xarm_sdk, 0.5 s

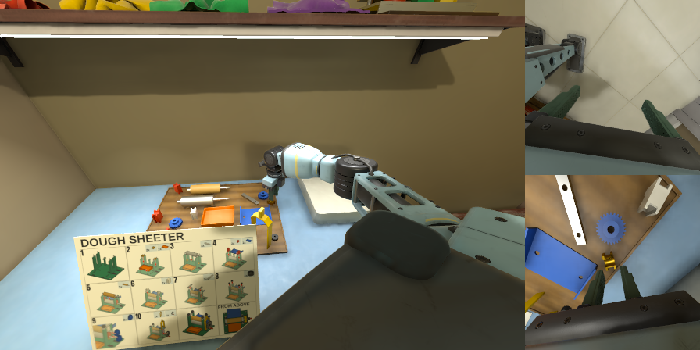R 576 -430 884, 0 0 -100, 34 -94 0, 28. L 14 323 417, -1 0 -100, 2 100 0, 110. Base. Camera 111 -49 1439, 67 -46 -59, -57 -82 0
right.set_servo_cartesian([575.6, -430.0, 883.9, 179.9, 0.1, 19.9])
right.set_gripper_position(219)
left.set_servo_cartesian([13.8, 323.2, 417.0, -179.7, -0.5, 179.0])
left.set_gripper_position(850)
base.move(0.0, 0.0, 0.0)

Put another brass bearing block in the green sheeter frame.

right.set_servo_cartesian([575.8, -427.0, 853.3, 179.8, 0.4, 21.2])
base.move(-0.2, 0.1, 0.0)
